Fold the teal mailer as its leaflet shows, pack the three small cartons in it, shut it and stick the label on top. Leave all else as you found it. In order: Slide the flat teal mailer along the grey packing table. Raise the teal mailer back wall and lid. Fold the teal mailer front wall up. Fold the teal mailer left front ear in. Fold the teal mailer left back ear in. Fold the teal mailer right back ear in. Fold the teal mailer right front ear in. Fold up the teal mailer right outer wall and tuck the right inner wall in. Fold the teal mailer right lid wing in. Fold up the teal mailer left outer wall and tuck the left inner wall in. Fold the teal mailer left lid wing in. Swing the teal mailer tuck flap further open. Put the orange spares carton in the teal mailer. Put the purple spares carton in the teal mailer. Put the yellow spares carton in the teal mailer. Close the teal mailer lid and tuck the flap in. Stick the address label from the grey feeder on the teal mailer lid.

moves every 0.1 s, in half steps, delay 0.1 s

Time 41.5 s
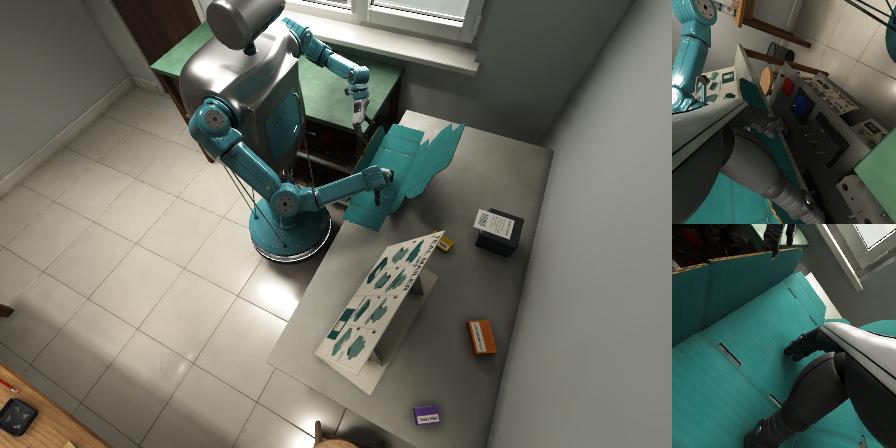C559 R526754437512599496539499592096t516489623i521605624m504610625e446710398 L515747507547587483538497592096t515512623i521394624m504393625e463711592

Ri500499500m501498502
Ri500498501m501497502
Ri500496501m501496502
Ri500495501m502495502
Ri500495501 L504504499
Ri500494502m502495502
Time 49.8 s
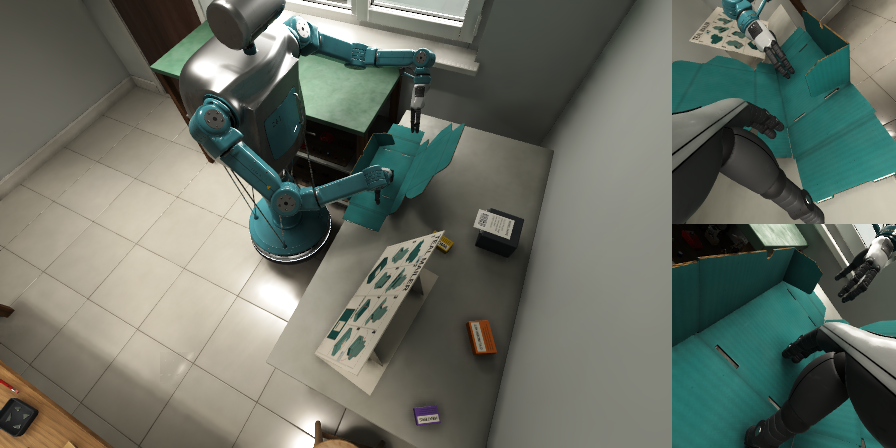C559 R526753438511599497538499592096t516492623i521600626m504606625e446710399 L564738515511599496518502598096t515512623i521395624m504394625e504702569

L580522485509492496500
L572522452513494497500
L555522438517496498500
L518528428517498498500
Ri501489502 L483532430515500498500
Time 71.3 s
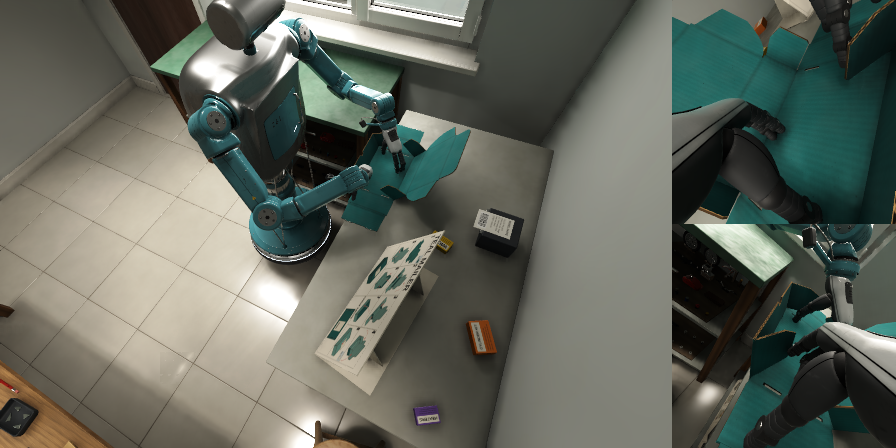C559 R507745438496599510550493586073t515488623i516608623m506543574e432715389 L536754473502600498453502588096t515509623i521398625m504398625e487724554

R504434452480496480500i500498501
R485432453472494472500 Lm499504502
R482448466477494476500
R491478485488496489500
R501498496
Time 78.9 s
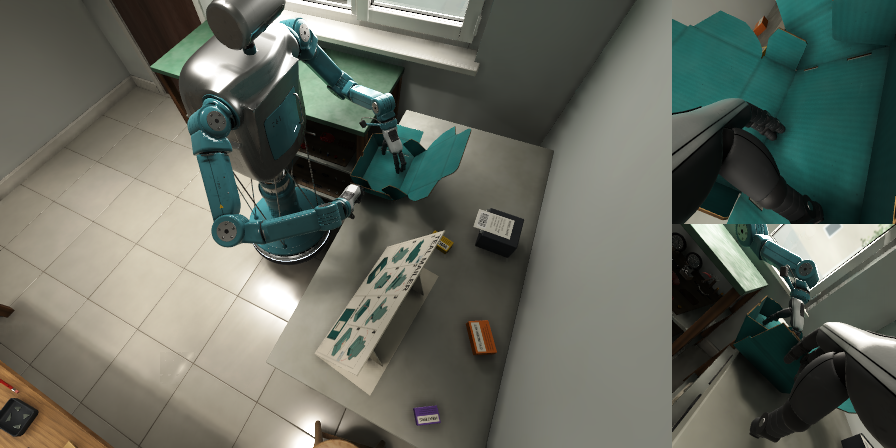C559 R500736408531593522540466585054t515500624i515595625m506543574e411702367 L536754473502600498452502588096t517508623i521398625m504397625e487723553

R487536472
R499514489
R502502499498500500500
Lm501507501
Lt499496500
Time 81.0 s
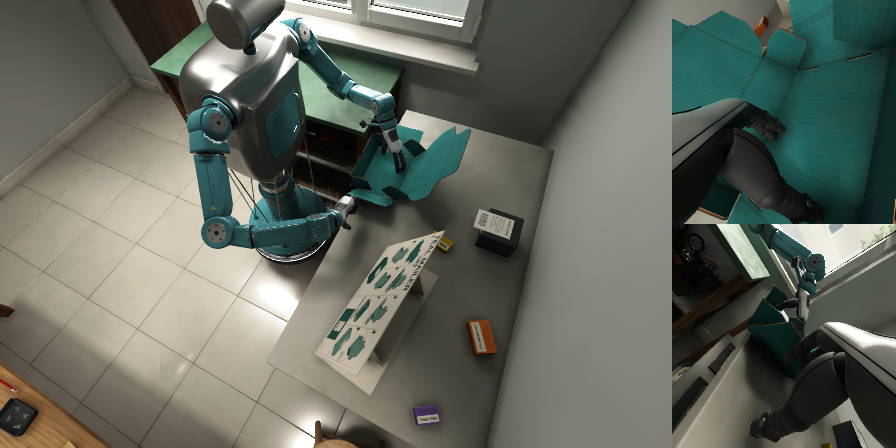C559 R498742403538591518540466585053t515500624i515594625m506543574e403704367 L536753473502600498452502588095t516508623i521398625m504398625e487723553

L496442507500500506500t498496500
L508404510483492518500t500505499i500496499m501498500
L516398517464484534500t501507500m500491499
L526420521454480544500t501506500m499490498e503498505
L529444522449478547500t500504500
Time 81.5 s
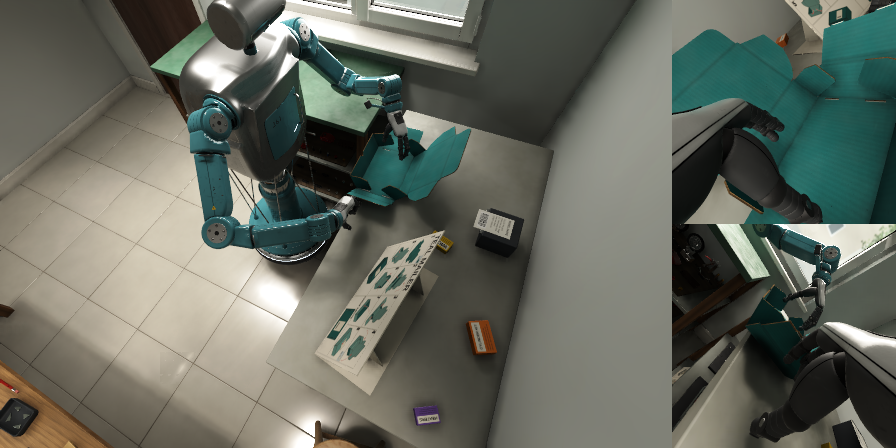C559 R498742403538591518540466585053t515500624i515594625m506543574e403704367 L537735476485597481445507583096t515510623i521394624m505398626e491721555

L532466521449478547500m499497499
L536482522449478547500t500499500i500502501m500501500
L538492520448476549500m500501500
L534498519446476548500
L522508518447476546500
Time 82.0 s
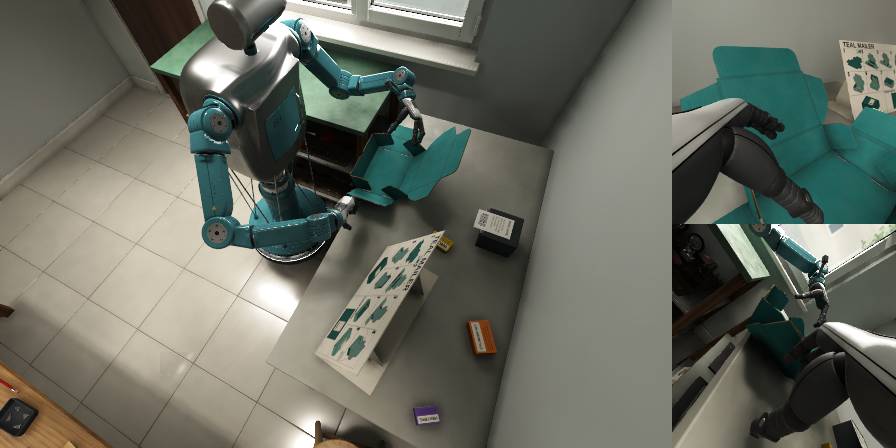C559 R498742403538591518540466585053t515500624i515594625m506543574e403704367 L546726479457562435424513563096t515511623i521395625m504395625e487724554

L509520515449476547500
L501526511449476547500
L499526510452478543500
L499530506470486527500e471512491
L498532501e490502506
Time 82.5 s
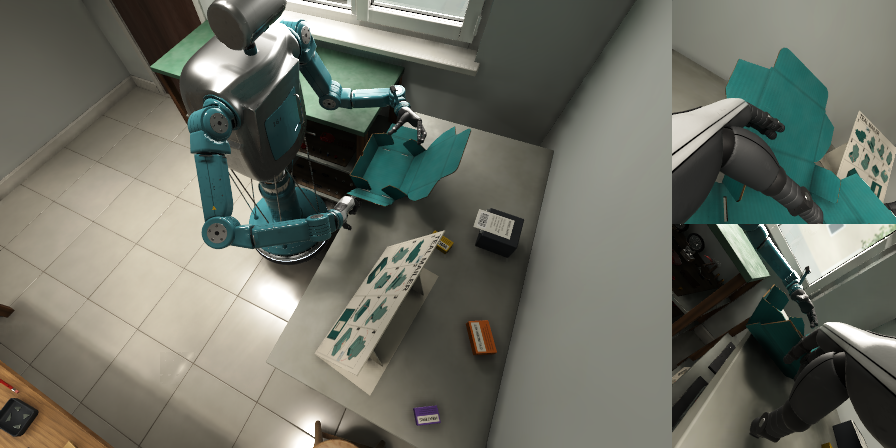C559 R498742403538591518540466585053t515500624i515594625m506543574e403704367 L548729482459507409409503541096t515510623i521396625m504395625e476730546

L496526501
L491518502
L484508506
L477500509
L473498510501500502500
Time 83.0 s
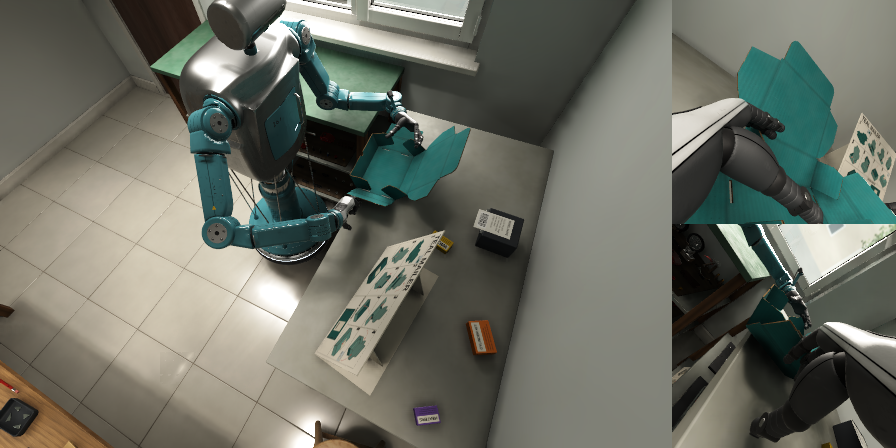C559 R498742403538591518540466585053t515500624i515594625m506543574e403704367 L545734483460505409409502540096t515510623i521396625m504395625e473731548

L473500510503500505500
L474504512501502504500
L476508512m500501500
L477512511499500498500m499502500
L477516509496500493500t500497501i500503501m499503500
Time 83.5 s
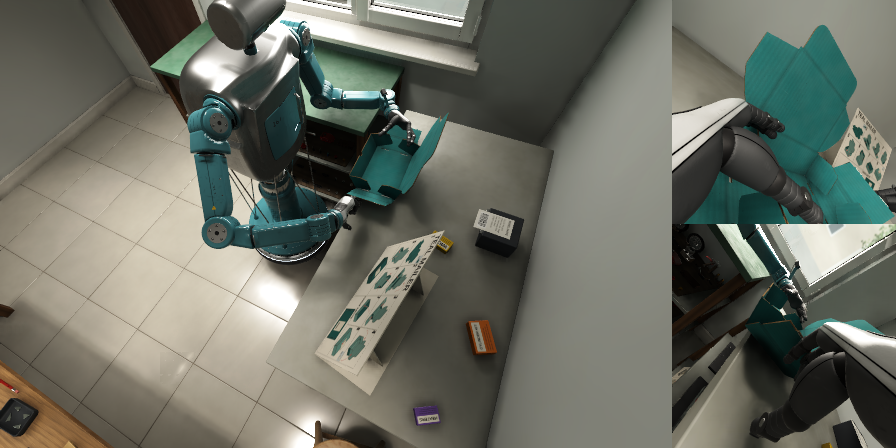C559 R498742403538591518540466585053t515500624i515594625m506543574e403704367 L538735486459505409409500541096t515510623i521396625m505395625e466733551

L486514505498500493500t500495502i500502501m499501501
L496508501499500498500t500491503i500505502m499502501
Lt498488503i500506502m499504501
Li500506501
Lt497494501
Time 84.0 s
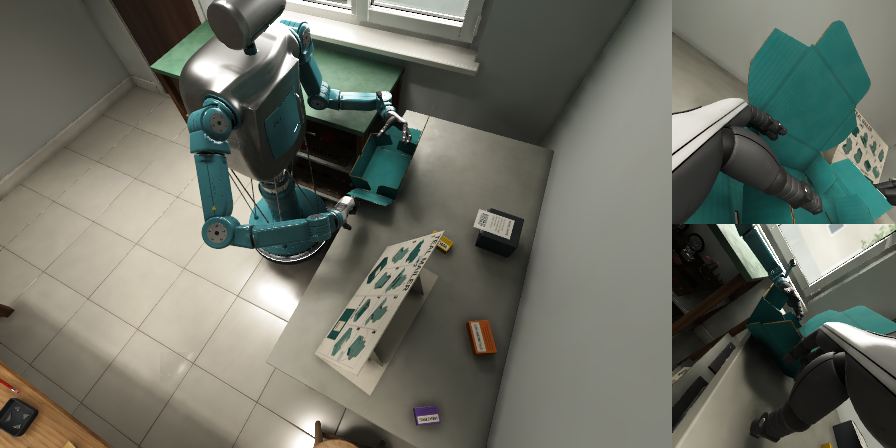C559 R498742403538591518540466585053t515500624i515594625m506543574e403704367 L536736487460505409409504541084t518499627i521402627m505399626e463733551

hold
Lt498498500
L502504499
Li500496499
L503504497
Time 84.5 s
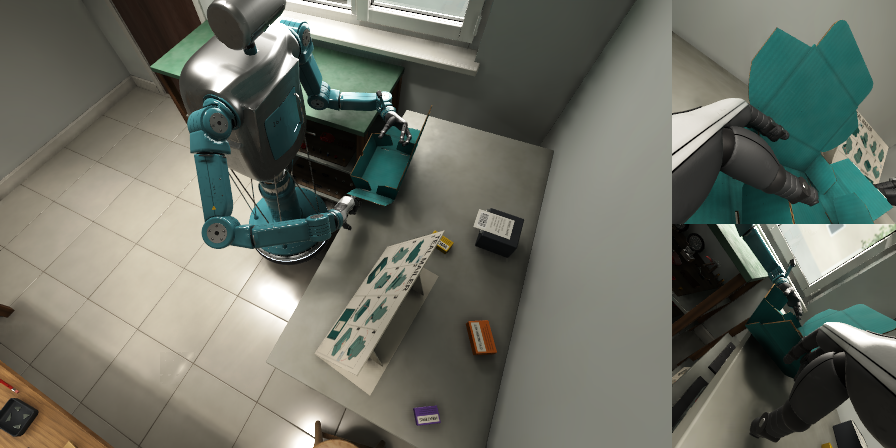C559 R498742403538591518540466585053t515500624i515594625m506543574e403704367 L536736487460505409409504541074t518494627i521409628m505400626e463733551

L503504497500500500500
L505504497
hold
L503504497500500500500
L503506497
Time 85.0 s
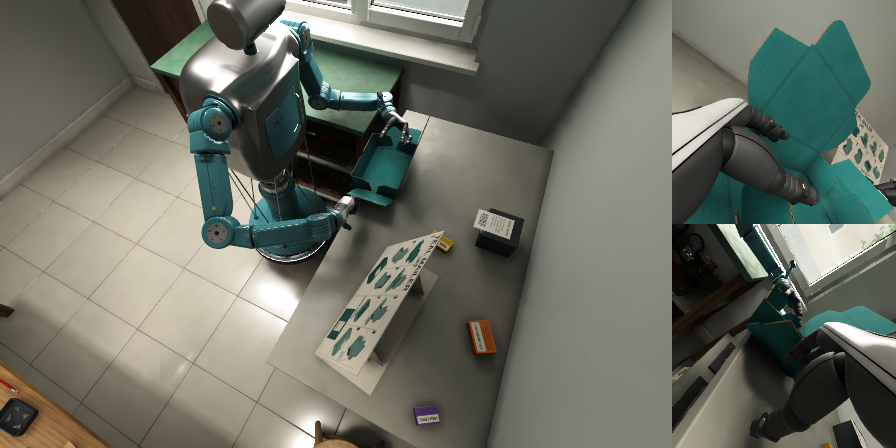C559 R498742403538591518540466585053t515500624i515594625m506543574e403704367 L537736486460505409409505541074t517494627i521410628m505401626e464733550

L505506497499500498500
Lm499500499
L505506497e507498506
L503506497500500500500
L503506497t498499499i500497499m498500500
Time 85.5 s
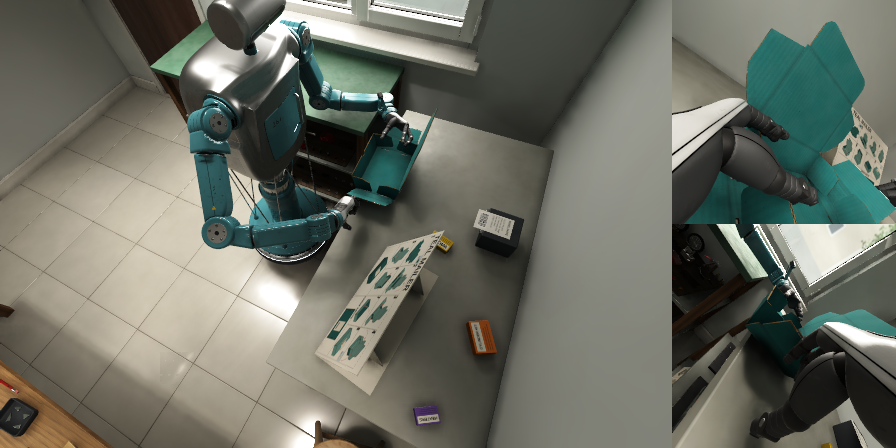C559 R498742403538591518540466585053t515500624i515594625m506543574e403704367 L537737486460505409409507541073t518494627i521410628m506402625e465733550

L503506497499500498500
L505508497499500496500m498501500
L505510497498500493500t497500499i500497499m498502500
L503510497494500490500t497500500i500497499
L503512497494500490500t497500499i500498498m499502500e508500494
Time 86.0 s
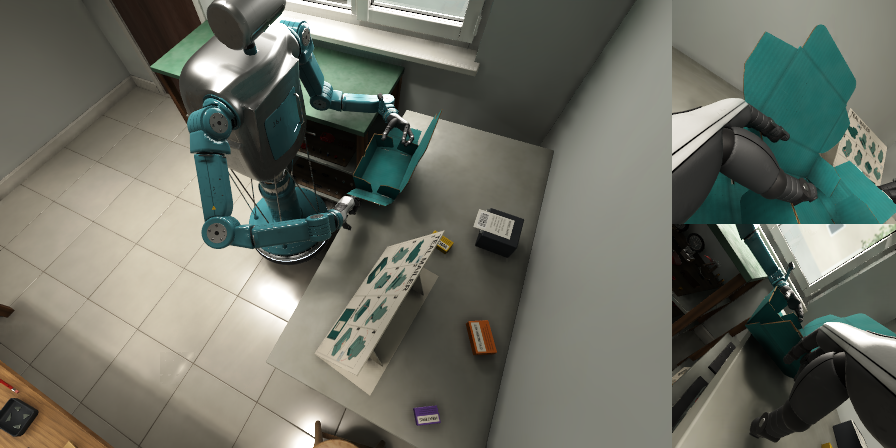C559 R498742403538591518540466585053t515500624i515594625m506543574e403704367 L538737485460506409409513540068t519490626i521411628m505403625e466733549

L501512496495500488500t496500499m499502500e510498501
L501514496495500488500e510498501
L500512498494500490500t495500499i500502499m499505500e509498498
Lt494499499i500506500m499507500e505500497
L498510500t494496498i500509499m499510499
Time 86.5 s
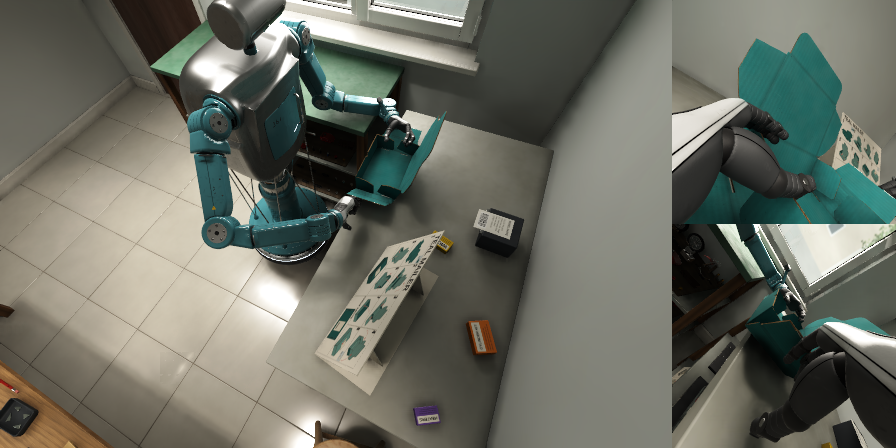C559 R498742403538591518540466585053t515500624i515594625m506543574e403704367 L539738485460505408411523540059t522483626i521411626m505407625e468732549

Lt494495498i500510498m499510499
Lt495495498i500509498m499510499
L498508500500500500500t495495499i500509499m499510500
Lt496496499i500507500m500509500
Lt496496500i500506500m500507500
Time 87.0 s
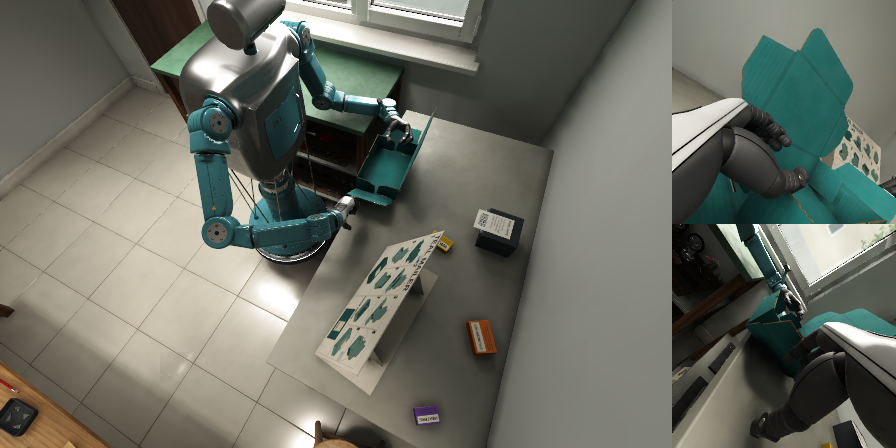C559 R498742403538591518540466585053t515500624i515594625m506543574e403704367 L539738485460505408411523540034t520473623i521426625m504421625e468732549

Lt496496500i500505500m500506500
Lt496499500i500503500
Lt496503500i500501500
Lt496505500i500498500
R505494505501498502500 Lt495506501m499500500
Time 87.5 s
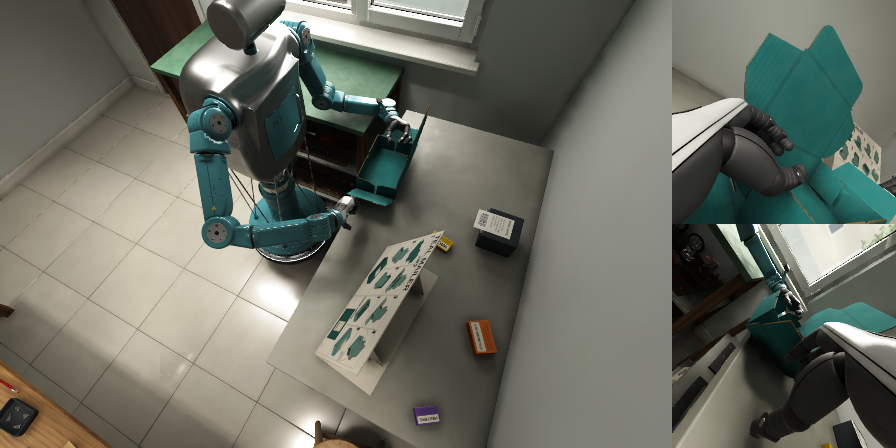C559 R498742403538591518540466585053t515500624i515594625m506543574e403704367 L539738485461505408411523540026t520470623i521432625m505427625e468732549

R518474517504492509500 Lt495506501i500497500
R527460530507488514500 Lt496506501
R529458538506490516500 Lt496506501
R528462544506492516500 Li500499501
R527466548507492514500e558488509 Lt496506501m500499501
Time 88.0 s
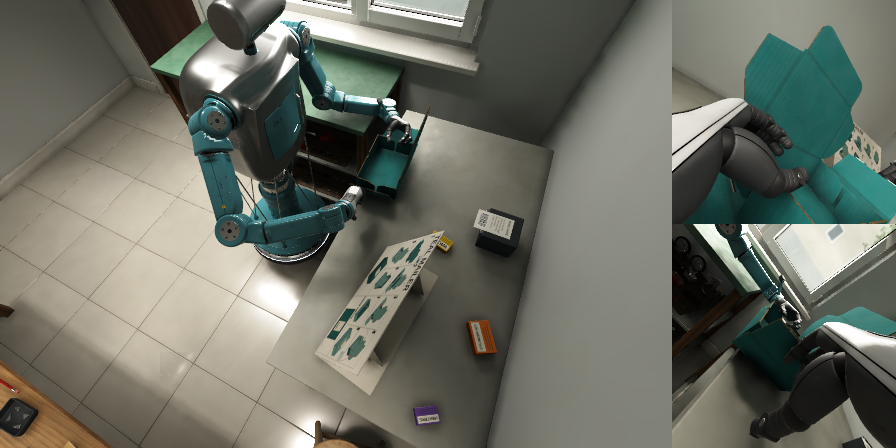C559 R503734410527593525537466587053t515500624i515593625m506543574e413702368 L539738485460505408411523540031t519473624i521428625m504427625e468732549

R526472550507494514500
R527478554506494516500 Li501499500
R523486549505494514500
R513492528
hold
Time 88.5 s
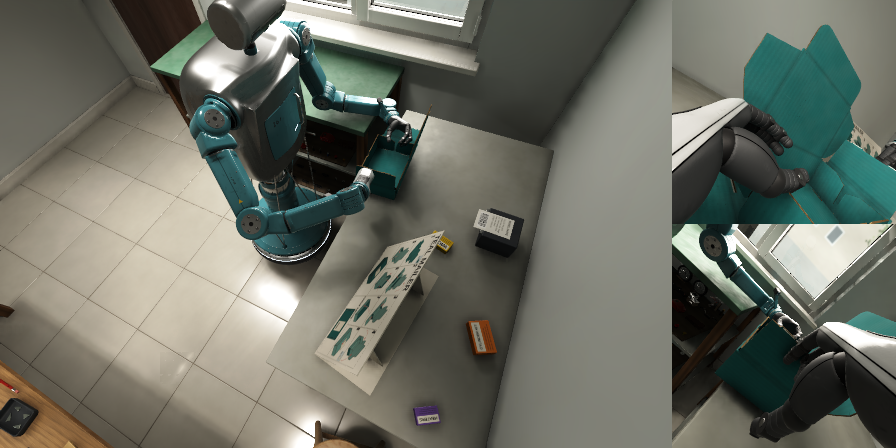C559 R509728423513594531536467587053t515500624i515592626m506543574e428700372 L539738485460505408411523540033t519475624i521427626m504426626e468732549

hold
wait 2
Ri499502500
R498500500 Lt496505500
R498500500502500500500
Ri500502499
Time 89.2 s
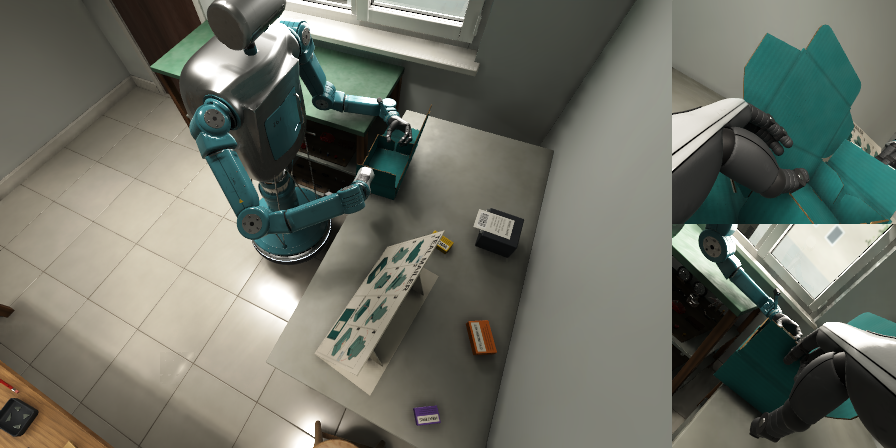C559 R509728423513594531536466587053t515500624i515593626m506543574e428700372 L539738485460505408411523540033t519474624i522427626m504426626e468732549

hold
hold
R509508515509500496500
R516514527521500491500
R518518534525500490500i500502500
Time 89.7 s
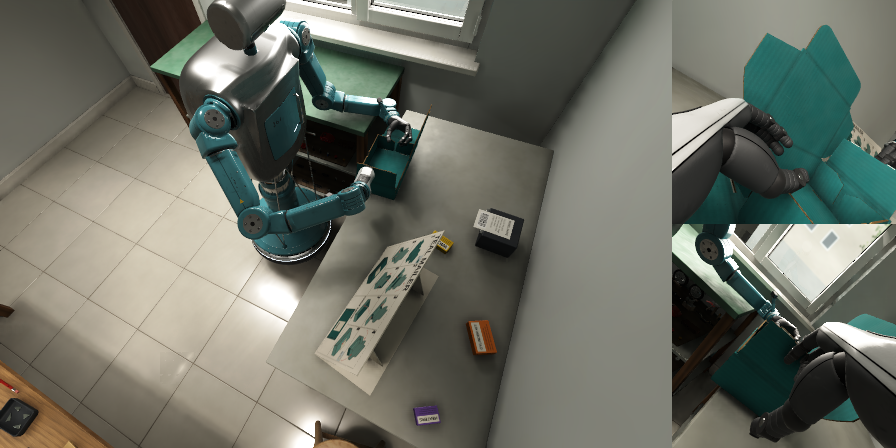C559 R510729426515592536535461585053t515500624i515593625m506543574e428702373 L539738485460505408411523540033t520475624i522427626m504426626e468732549

R518520536525500490500i501502500
R520530542521500491500
R519538546514500493500t500503500i500499500
R515534539502500499500t500504500i500496500
R510526525493500504500t500511501i500489501m500500498
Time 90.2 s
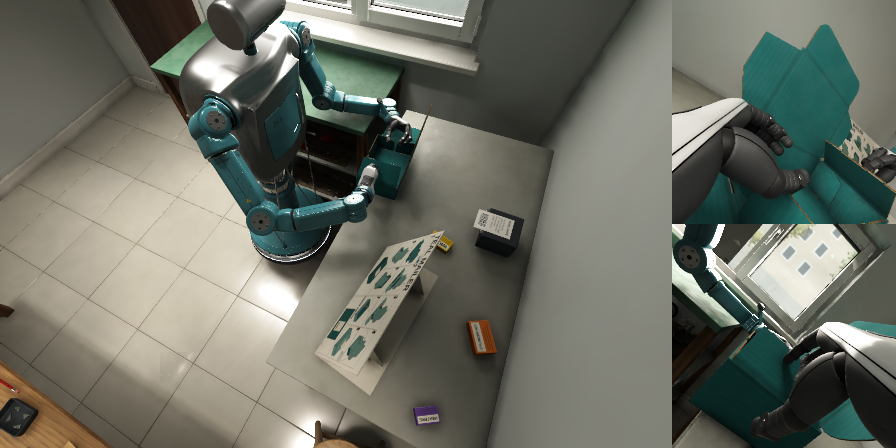C559 R515735436522582552532443576051t515501624i515592625m506543574e430711383 L539738485460505408411523540034t520475624i522427626m504426626e468732549

R508520518486500505500t501521500i501479500m500500497
R507518514486500505500t501523498i501476498m500500497
R505516512484500506500t502527495i503471495m500500497
R503514505482500508500t501518495i502479495m500500497
R502514507482500508500t500509498i501490498m500500499
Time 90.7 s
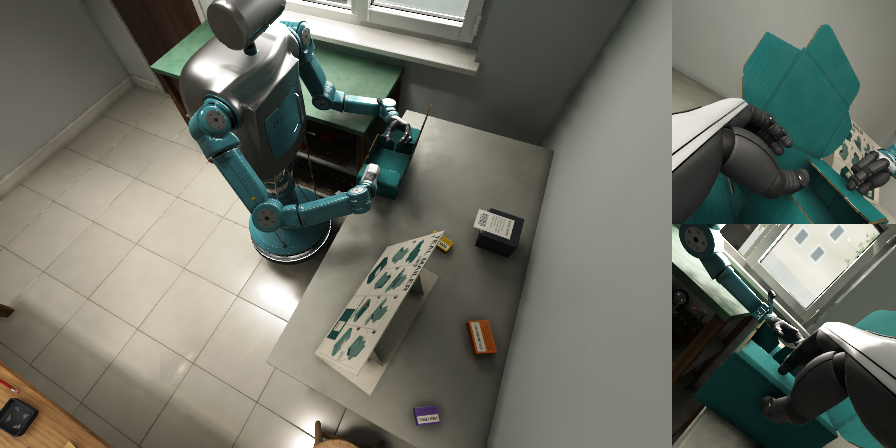C559 R517740440518589542534454582018t516524624i516569625m506543570e434710385 L539738485460505408411523540034t520476624i522427626m504426626e468732549

R504514509483500508500t499499500i499502500m500500503e516482494
R502514507479500509500t499490502i499511502m500500505
R503516505475500510500t500493502i499509502m500500502
R503514505475500510500t500494501i499507501m500500502
R501512502475500510500t500503500i499500500
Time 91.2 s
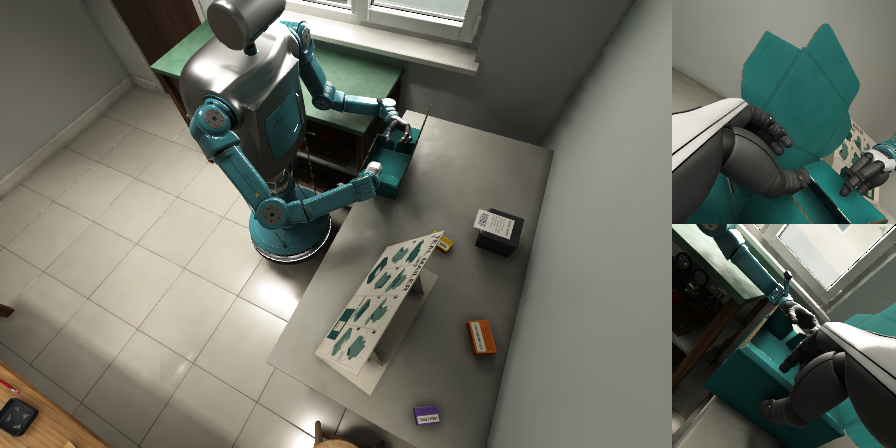C559 R517742441511596525537473589027t515518625i515577626m506543573e438705383 L539738485460505408411523540035t520476624i522427626m504426626e468732549

R500512500474500512500t500508499i500494499m500500501
R500510498474500512500t500510499i501491499m500500498
R500510498474500512500m500500497
R500510498475502510500
R500508498484500506500t500503499i500494499
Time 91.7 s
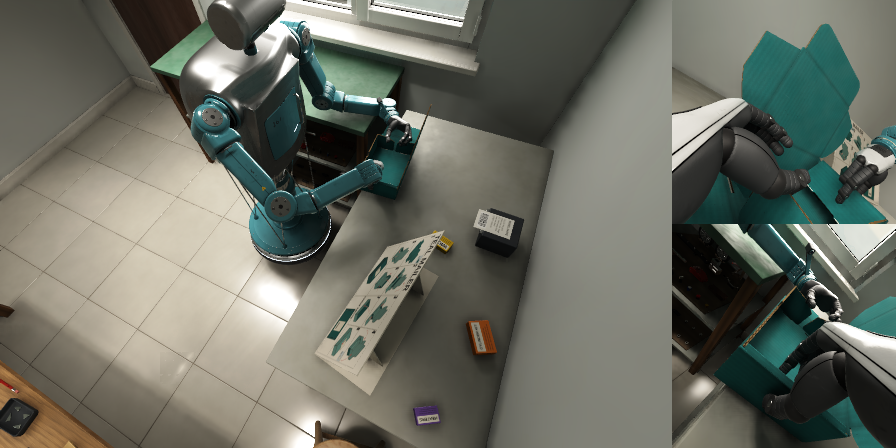C559 R517745440501600503538497592016t515526624i515572625m506543571e445700385 L539738485460505408411523540035t520476624i522427626m504426626e468732549

Rt500503500m500500499
R499504498 L499508498
Rt500503500i501496500
Rt500504499i501496500m500500499
Ri501495500
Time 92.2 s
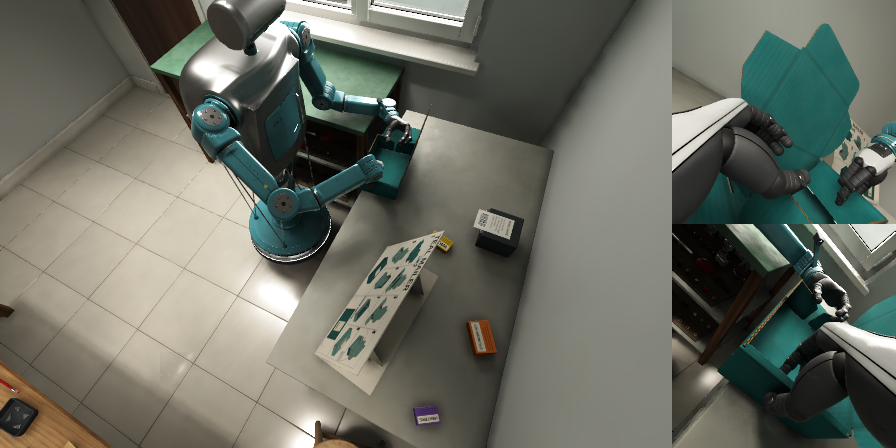C559 R517745440499600498538502592013t515528624i515569625m506543570e447698386 L539738485460505408411523540035t520476624i522427626m504426626e468732549

Rt501505499m500500498
Ri500495499m500500497
Rt500503500i500497500
Rt500501500i500498500m500501498
Rt500499500i500499500m500501500
Ri501500500m500500502 L498498500t495504500i500499500m500499500
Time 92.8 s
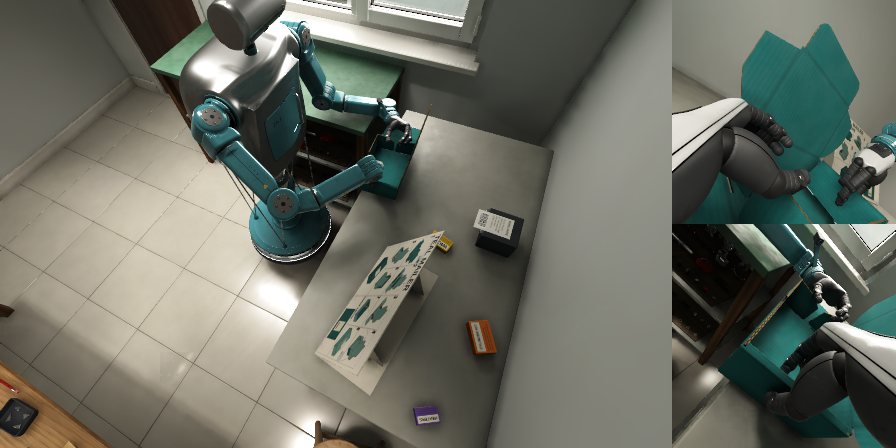C559 R516745440499600498538502592012t515529624i515569625m506544566e447698386 L539738485460505408411523540035t520476624i522427626m504426626e468733549

Rm500499503 L498484500i499500500m500501500
Rm500499504 L500466500t496508500i500495500m500496500
Ri499500500m500500503 L500448498t498513500i500489500m500490500
R500504500493500502500t501505499i500496499 L498450501512506486500t499516500i500485500m500484500
R500508500484500506500t501510498i500491498m500501499 L495464505530512471500t500518500i500483500m500482500
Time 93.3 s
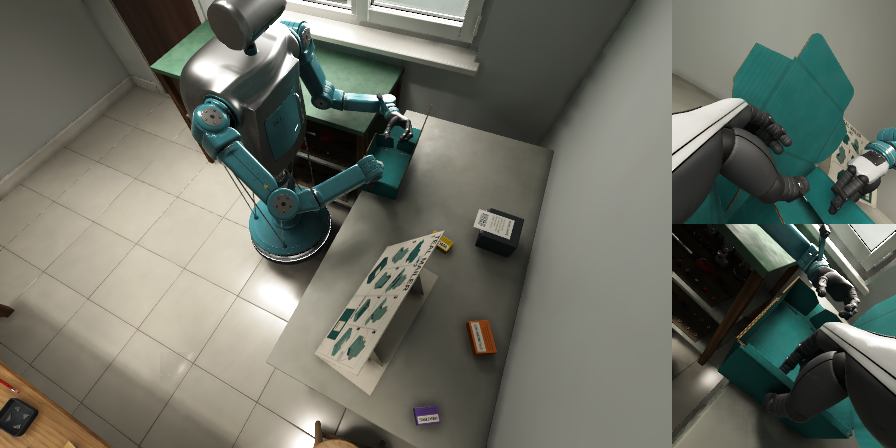C559 R517745440499600498538502592014t515527624i516570625m506543570e447698386 L539731485460505408411523540047t515484624i521422626m504422626e467733551

R500510498479500509500t501507499i501492499 L495472505540514463500t500518500i500483500m500482500
R500510498479500511500t501507499i501493499m500500499 L491476504541514459500t500516499i500486499m500483499
R499510498483502508500t501508498i501493498 L489476503541516459500t500511498
R497510495491500504500t501509498i501492498 L489476503543516459500t500506499i500495499
R497510495496500501500t501510497i501492498 L491480502543516459500m500498500
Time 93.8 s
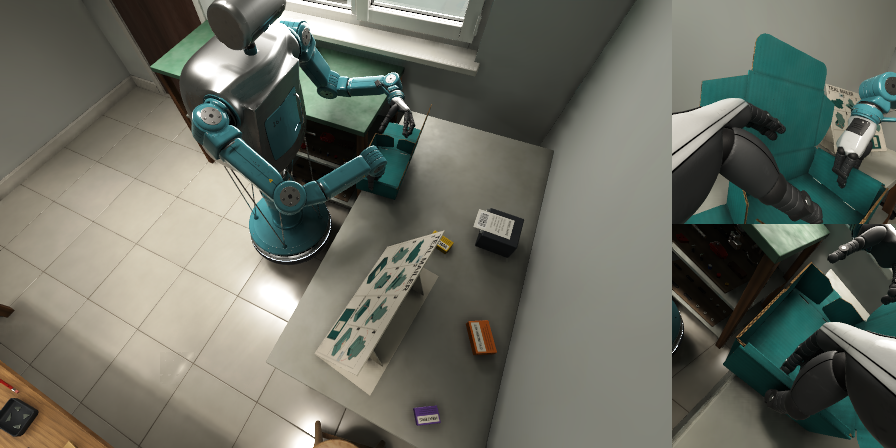C559 R516746439493598482538519590007t516532623i516564624m506544568e452695389 L536725486459548423427533560096t515510624i521398625m504395625e475727562

R497508495t501510497i501492498 L494488500543516459500
R499508498500500502500t501511497i501492498m500500501 L496496499543516461500
Rt501512497i501491498 L497502497541516461500
R498506500t501513496i501490497m499500500 L497506495541516459500
Rt501515495i501489497 L500508494543514459500
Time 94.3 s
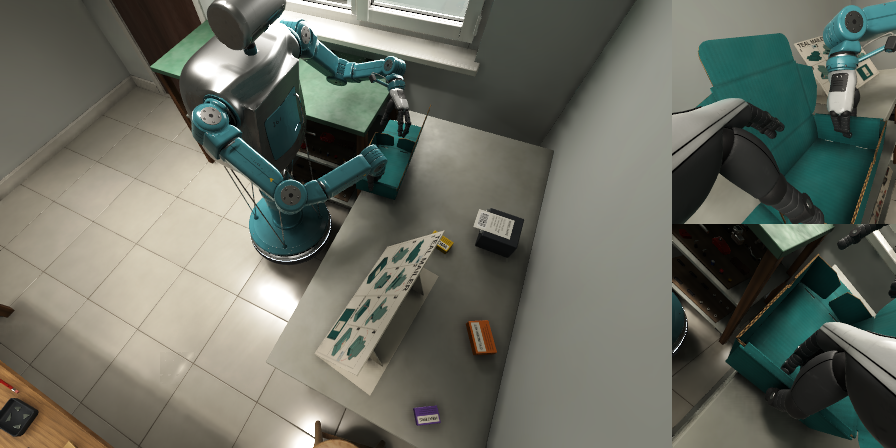C559 R516747438492598480538521590004t516534623i516561624m507544567e452694389 L535724488475586456449527582096t515512623i521395624m504393625e485718569

Rt502516495i502488496m500500499 L498510491540512463500
Rt502517494i502487496 L496512484538510466500
Rt502519494i502486495 L494522459528496478500e520508455
Rt502520493i502485495 L492532426517480492500t500496501i500503501m500501500
Rt502521492i503484494m500499499 L497554429510476501500m500504500
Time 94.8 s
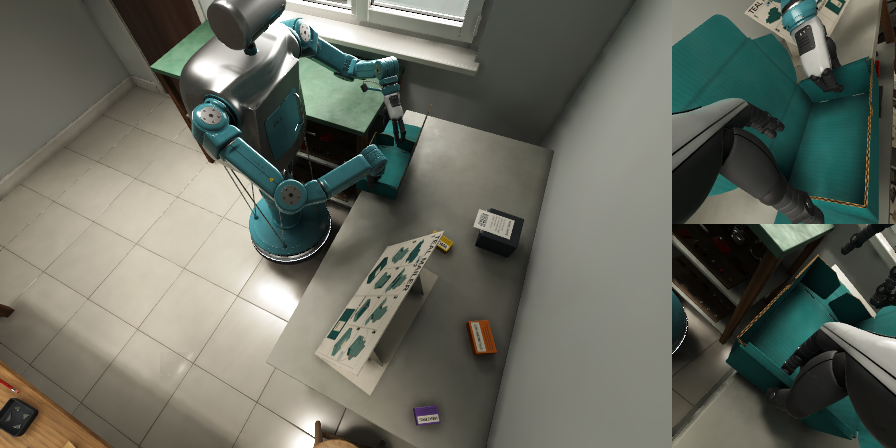C559 R516747438492598480538521590003t516534623i516560624m506545567e452694389 L535728484503599490462510592096t515512623i521395624m504393625e493714566

L508580459511482505500i500503501
Rt502522491i503483493m500500498 L512596485509490506500m500503500
Rt503523491 L510602494505496503500
Rt503524490i503485493 L507584498504498501500
Rt503525490i503484493m500499499 L502556499
